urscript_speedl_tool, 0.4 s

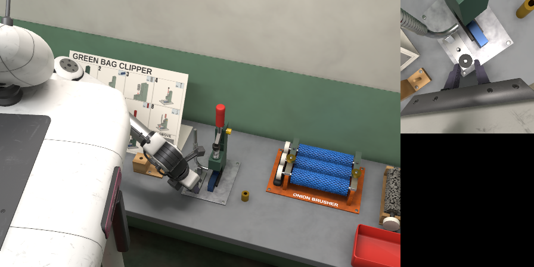R -22 1258 1096, 27 91 32, 75 1 -66, 33. Base. Camera 1291, 0 69 73, 100 -1 0

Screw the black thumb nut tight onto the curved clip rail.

speedl(in_tool([0.038, 0.012, 0.018, -0.01, 0.01, 0.00]), a=5)
rq_move(180)
set_base([0.000, 0.000, 0.002])
